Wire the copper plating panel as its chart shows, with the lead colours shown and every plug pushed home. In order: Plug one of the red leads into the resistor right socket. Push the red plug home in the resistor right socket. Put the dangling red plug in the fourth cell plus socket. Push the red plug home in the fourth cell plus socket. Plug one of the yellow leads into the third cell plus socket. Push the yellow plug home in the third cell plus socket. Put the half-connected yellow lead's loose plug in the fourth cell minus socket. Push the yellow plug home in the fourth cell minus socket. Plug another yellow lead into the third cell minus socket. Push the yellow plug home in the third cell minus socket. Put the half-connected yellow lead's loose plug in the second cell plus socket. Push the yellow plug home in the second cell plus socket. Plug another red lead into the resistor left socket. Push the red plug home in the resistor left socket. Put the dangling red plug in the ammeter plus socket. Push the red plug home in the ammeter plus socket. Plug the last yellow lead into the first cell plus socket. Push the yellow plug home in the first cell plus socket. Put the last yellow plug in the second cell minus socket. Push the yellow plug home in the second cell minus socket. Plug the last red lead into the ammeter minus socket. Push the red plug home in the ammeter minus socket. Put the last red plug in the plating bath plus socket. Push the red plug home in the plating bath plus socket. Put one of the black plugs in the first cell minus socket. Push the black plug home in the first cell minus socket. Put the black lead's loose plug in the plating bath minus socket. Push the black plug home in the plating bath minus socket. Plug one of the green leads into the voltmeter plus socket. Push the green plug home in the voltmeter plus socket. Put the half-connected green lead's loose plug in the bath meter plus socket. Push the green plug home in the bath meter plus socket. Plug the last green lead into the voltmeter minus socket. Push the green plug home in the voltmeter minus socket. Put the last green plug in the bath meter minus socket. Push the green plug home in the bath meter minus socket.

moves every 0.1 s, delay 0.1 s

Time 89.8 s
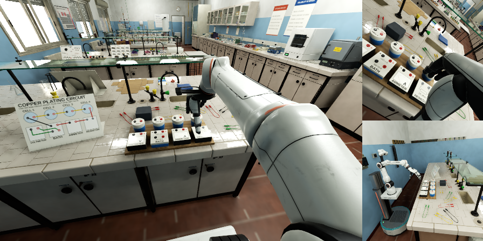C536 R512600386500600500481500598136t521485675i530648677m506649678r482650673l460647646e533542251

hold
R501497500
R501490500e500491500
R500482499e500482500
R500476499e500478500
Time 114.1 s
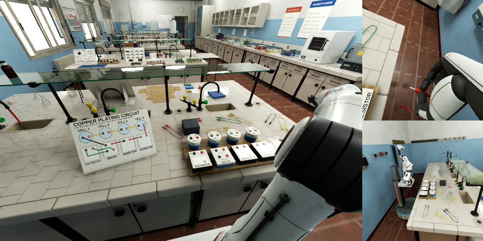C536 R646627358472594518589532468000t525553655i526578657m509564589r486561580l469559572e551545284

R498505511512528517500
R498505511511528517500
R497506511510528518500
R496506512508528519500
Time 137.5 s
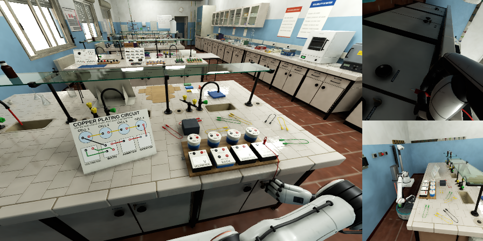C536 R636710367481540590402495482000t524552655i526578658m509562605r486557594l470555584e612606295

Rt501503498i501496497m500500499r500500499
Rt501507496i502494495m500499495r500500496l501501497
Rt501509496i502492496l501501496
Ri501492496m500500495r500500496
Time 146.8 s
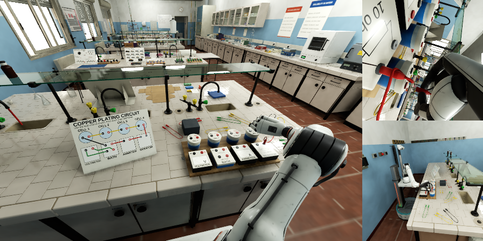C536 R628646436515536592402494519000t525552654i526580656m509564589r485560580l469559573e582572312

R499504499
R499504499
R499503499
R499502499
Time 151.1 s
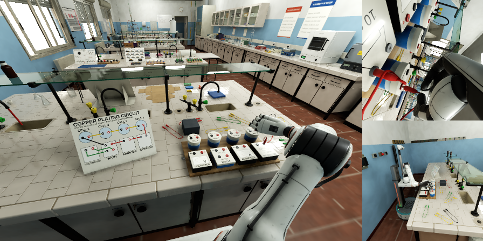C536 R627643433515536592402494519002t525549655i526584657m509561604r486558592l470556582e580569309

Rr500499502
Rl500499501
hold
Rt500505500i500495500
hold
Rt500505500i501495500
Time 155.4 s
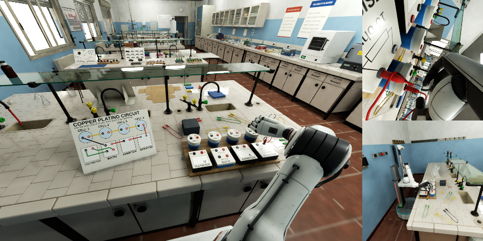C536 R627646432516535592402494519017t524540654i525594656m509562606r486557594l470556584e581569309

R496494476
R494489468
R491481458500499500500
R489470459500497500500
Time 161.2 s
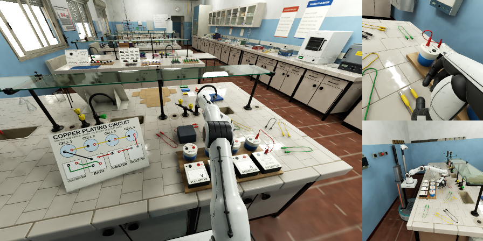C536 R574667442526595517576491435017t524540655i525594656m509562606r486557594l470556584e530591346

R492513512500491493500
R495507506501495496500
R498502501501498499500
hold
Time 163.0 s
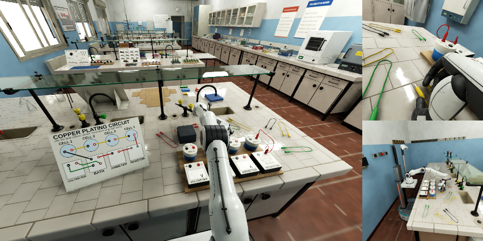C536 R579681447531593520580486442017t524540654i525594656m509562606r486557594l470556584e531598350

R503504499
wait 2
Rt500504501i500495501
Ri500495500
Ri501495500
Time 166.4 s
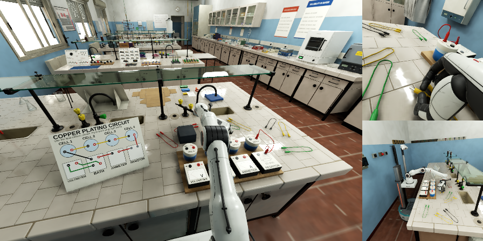C536 R580678447531593519581484443000t525551654i527577656m509564589r486561580l469559573e531596349

R499456498490490495500t501503498i500496498
R499450497486486493500t501505498
R499448497483483491500i501495497
R499449497482482490500t501507497i501494496
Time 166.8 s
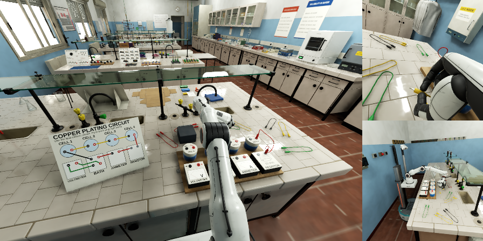C536 R580658446536593509588469463000t525551654i526577656m509564589r486561580l469559573e529588345

R499449497481482490500i501493496
R499449496481482490500t501508496
R499449496481481490500t501509496i501491496
R499449496481481490500
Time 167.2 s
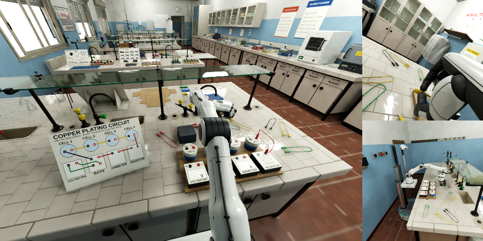C536 R580636444549587495587451500000t524551654i526577656m509564589r486561580l469559573e526578339

R499449495481481490500
R499449495482481490500
R499448495482481490500
R499449495481481490500
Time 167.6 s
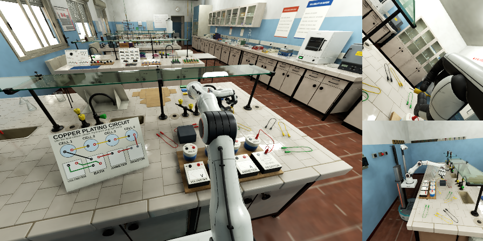C536 R580613443564576488573445540000t524551654i526576657m509564589r486561580l469559573e526566328

R499450494481481491500
R499449494481481491500
R500449493482480491500
R500451493482480491500
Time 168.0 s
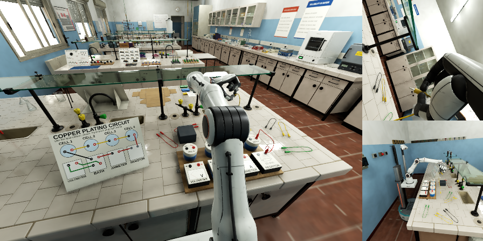C536 R581587441580559488545455577000t524551654i526576657m510564589r486561580l469559573e527555315

R500452493483481492500
R500453493483482492500
R500454493483483492500
R500456493484483493500
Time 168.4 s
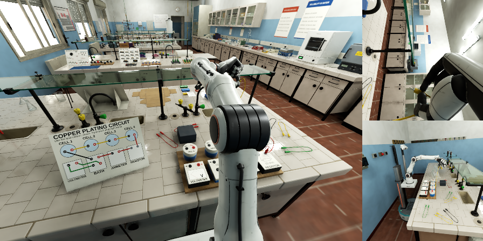C536 R581566439589545497516475596000t524551654i526576657m510564589r486561580l469559573e529549304

R496460498485482493500
R489467505487482494500
R473490520491484495500
R459511534495486497500
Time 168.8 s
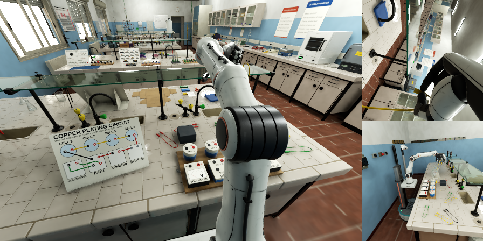C536 R577553442592537510491493599000t524551654i526576657m510564589r486561580l469559573e529547301

R452527542498489499500
R453530541501492502500
R457532538504495507500
R463529534506499512500
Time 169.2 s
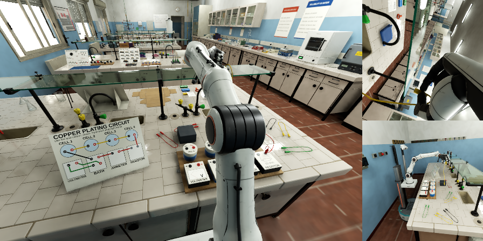C536 R557564459590538522477496597000t524551654i526576657m510564589r486561580l469559573e524554313

R480521521508506520500
R497512508510512528500
R508505500512515531500
R510505497511516531500
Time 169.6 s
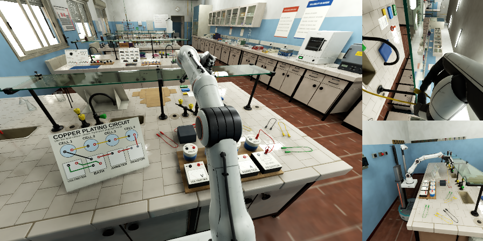C536 R549574467576563518494479598000t524551654i526576657m510564589r486561580l469559573e523561323

R509506497510515530500
R508506497509514528500
R506506498507512524500
R504505498506510519500
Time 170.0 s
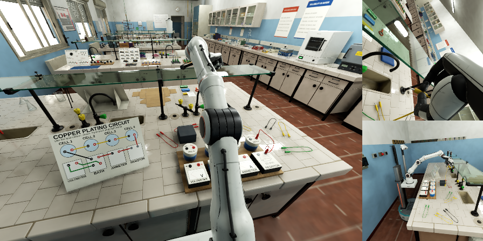C536 R551578466545588515527470591000t524551654i526576657m510564589r486561580l469559573e526565327

R502505499505508514500t502508497i502493496
R501504498503506510500t502509497i502492496
R500502499501504506500t502508497i502493496
Rt501505498i500495497l500500499
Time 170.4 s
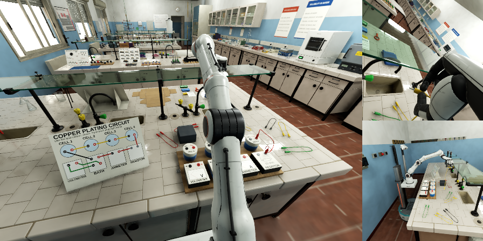C536 R551581466528595516543472586000t525551655i527577657m509564589r486561580l469559573e528565328

Rt501504498i500496497
Rm500500501l501500500
Ri501496498l501500501
Rr500500501
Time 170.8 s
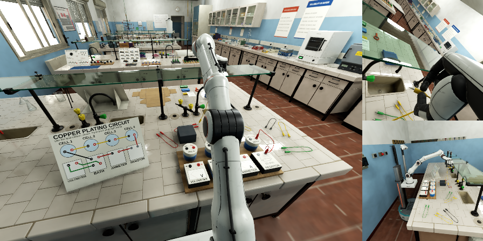C536 R550581466528595516544473585000t525551655i526577657m510564589r486561579l469559572e528566328

hold
R500500498501501502500
R500503499502504507500
R501506499504508512500
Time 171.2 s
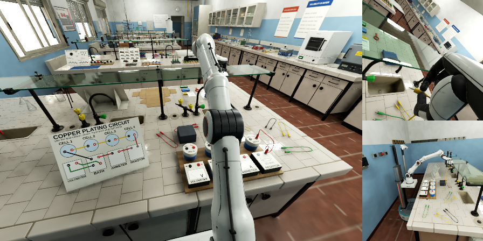C536 R550581466526595516546473585000t525551655i527577657m509564589r486561580l469559573e528566328

R501509500505511517500
R500511499505513521500
R500514499506515525500t501506498i501495497r499500499
R502519497506515525500t501507497i501494496
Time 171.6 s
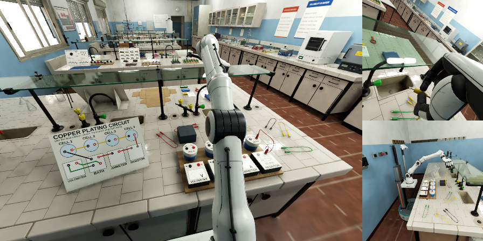C536 R548587467497598522570486570000t525551655i527577657m509564590r486561580l469559573e531566328

R507524490504510520500i501493496
R511528484502505514500t501508496i501492495
R514531478501500508500t502509496i502491495r500501499
R516533474500495504500m500500499l500500499
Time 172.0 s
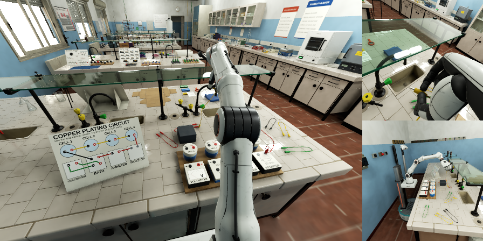C536 R552599461477594527577501563000t525551655i526577657m510564590r485561580l469559573e535556317

R518536469499495505500
R522539464499498508500
R522534466499505514500
R518523473498514521500
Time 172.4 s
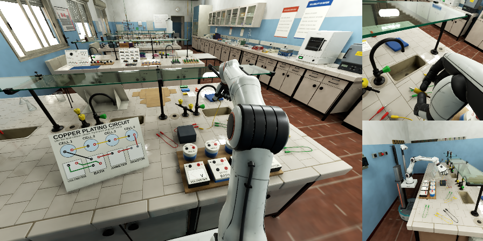C536 R559614449467591525575509566000t525551655i527577657m510564589r485561579l468559572e539549304

R514514479496520525500
R512510482495522527500
R511507484494523526500
R510507484494523525500
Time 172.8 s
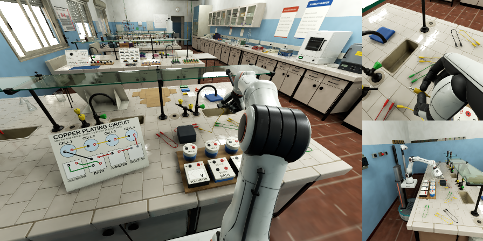C536 R564619441444575535582542540000t525551655i527577657m510564589r485561579l468559572e543549302

R509508484494523525500
R508508483494522525500
R508507484494522525500
R507508484494523525500
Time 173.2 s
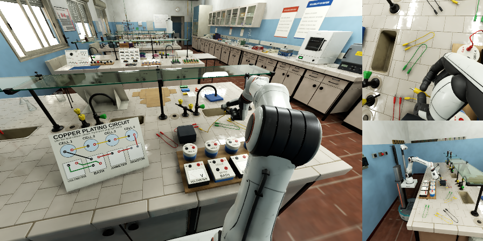C536 R568622435434552554564577503000t525551655i527577657m510564589r485561579l468559572e546548300

R507507483494523525500
R506507483494522524500
R506507484493522524500
R505508484493522525500
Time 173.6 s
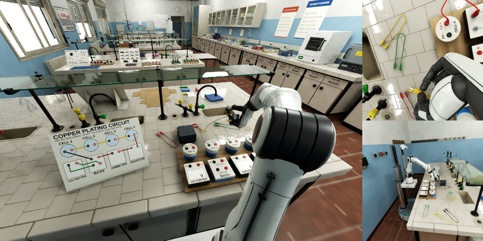C536 R571625430440536571533592481000t525551655i527577657m510564589r485561579l468559572e548548297

R506507484494522525500
R505506484494521525500
R505506484493521525500
R504506485493521525500
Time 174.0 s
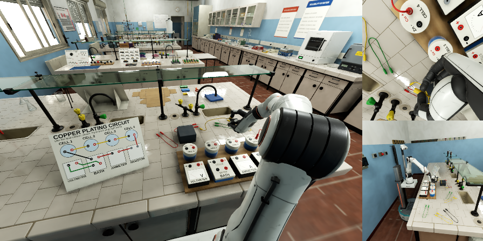C536 R574627424457524587486594468000t525551655i527577657m510564589r485561579l468559572e549547294

R504506485494521526500
R504506485494520526500
R505505486494520527500
R504505486494520527500
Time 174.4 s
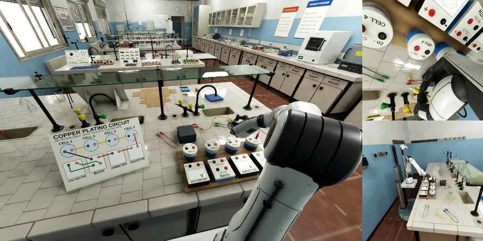C536 R578630418481521596436572472000t525551655i527577657m510564589r485561579l468559572e550546291

R504505486495520527500
R504505486495519527500
R505505487496518527500
R505505488497517526500
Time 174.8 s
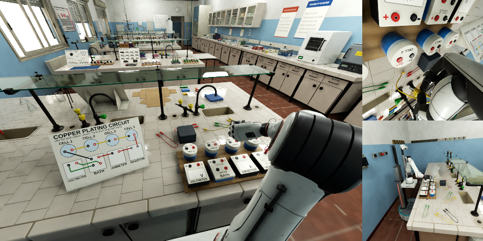C536 R581633413500525597410542489000t525551655i527577657m510564589r485561579l468559572e550545288

R504506489498515523500
R504507491498512519500
R503508493499509515500
R502509494500507511500
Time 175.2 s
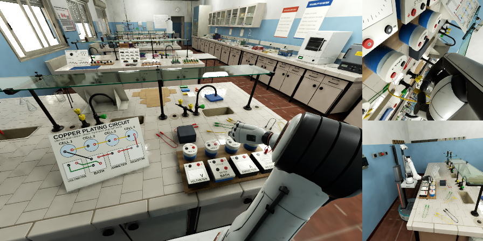C536 R584637408512532594401507510000t525551655i527577657m510564589r485561579l468559572e551545288

R501506496500505507500
hold
R500500499
Rt502508496i501493496
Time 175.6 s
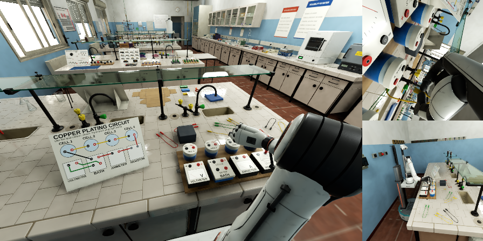C536 R584638407514533593401501515000t525551655i527577657m510564589r485561579l468559572e552546288

Rt501505498i500496498
Rt501504498i500497498m500500501
R499499500l501500501
R498499500r500500501
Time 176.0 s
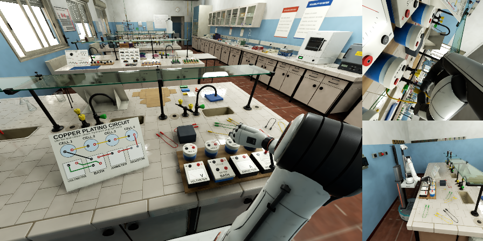C536 R584638407514533594401501515000t525551655i526577657m510564589r485561579l468559572e552546288

hold
hold
hold
hold
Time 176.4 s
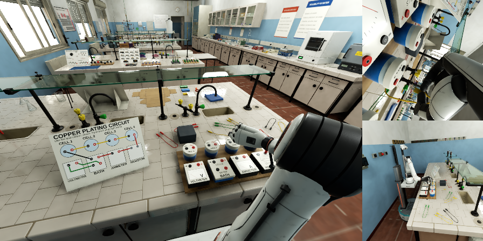C536 R584638407514533594401501515000t525551655i526577657m510564589r486561580l469559573e552546288

hold
R500501500
R500503500
R500505500
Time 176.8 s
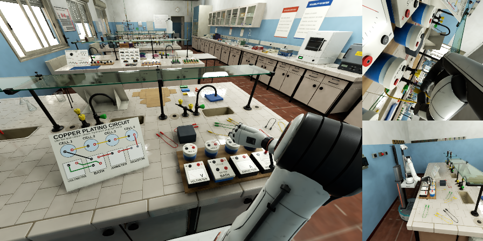C536 R584639408514532594401501515000t525551655i526577657m510564589r486561580l469559573e552546288

R500505500501500499500
R500505500
R499504499
R499504499
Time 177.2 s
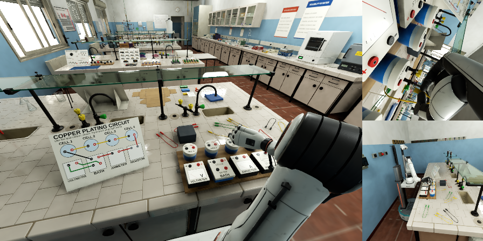C536 R584642408514532594401502514000t525551655i526577657m510564589r486561580l469559573e554546289

R500505499
R500505500501500500500
R500505500
R499505499
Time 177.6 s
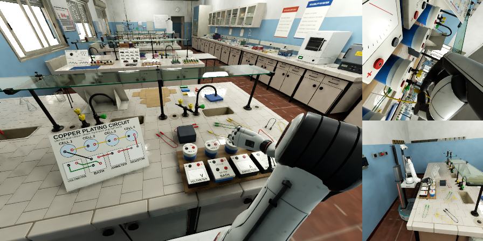C536 R584644408514531594401502514000t525551655i526577657m510564589r486561580l469559573e555547291

R499505499
R500504500
R500504500
R499504499
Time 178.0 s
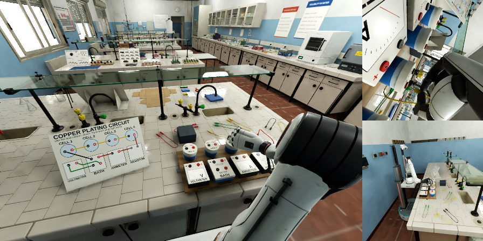C536 R584646408514531594401502514000t525551655i526577657m510564589r486561580l469559573e556548292

R499504499
R500503499
R500502498
R499503498
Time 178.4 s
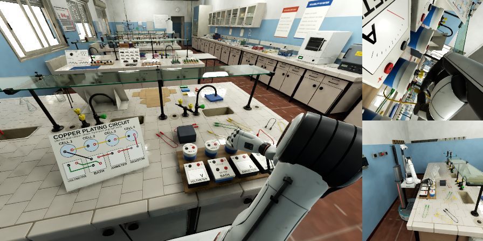C536 R584648408514531594401502515000t525551655i526577657m510564589r486561580l469559573e557548293

R499502498
R499502498
R499502499t501505498i501495498
Rt501506497r500500499
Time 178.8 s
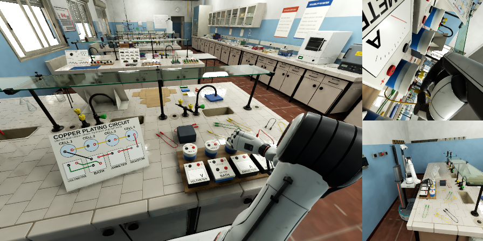C536 R584649407514531594401502515000t525551654i526577657m510564589r486561580l469559573e557549293

Rt501507497i501494497
R500501499t502508496i501493496
Rt502509496i501492496
R499499500
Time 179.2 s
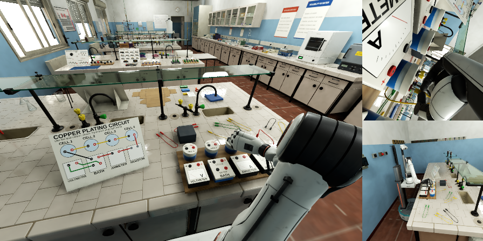C536 R584649407514531594401502515000t525552654i526577657m510564589r486561580l469559573e557549293

R499499500
Rm500500499
hold
hold
hold
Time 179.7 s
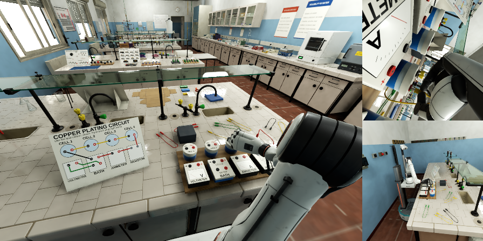C536 R584649407514531594401502515000t525552654i526577657m510564589r486561580l469559573e557548293

Rt500507497i501493496r500500499l500500499
R500501499t500503499i501496498
R500502499m500500501l501500500
R500504500t500504498
R500505500t501505497i501494497
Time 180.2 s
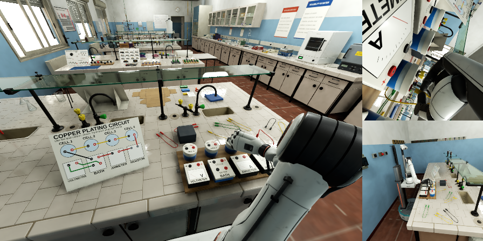C536 R584650407514531594401501515000t523551655i526577657m510564589r486561579l469559572e558549293

R499506500t501506497
R499506499t502507497i501493496
R500505499t502508497i502492496
Rt502509496i502491495
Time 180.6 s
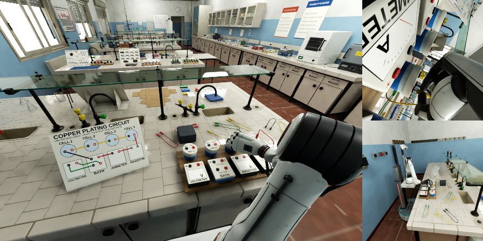C536 R584651407514531594401501515000t523552654i527577657m510564589r486561579l469559572e559549294

hold
hold
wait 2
R500502499
R500503499
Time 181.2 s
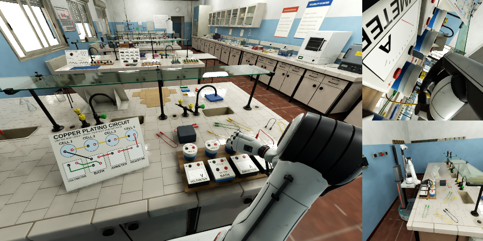C536 R584651407514531594401501515000t523552654i527577657m510564589r486561579l469559572e559549294

R500504500
R500505500
R500505499
R500505499
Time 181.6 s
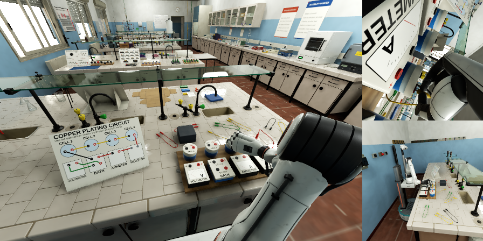C536 R584652407514531594401501515000t522552654i526577657m510564589r486561579l469559572e559550295

hold
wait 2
R500502500t502505498i501495497
R500501500t500501500i500499500
R500500500t500499500i500501500
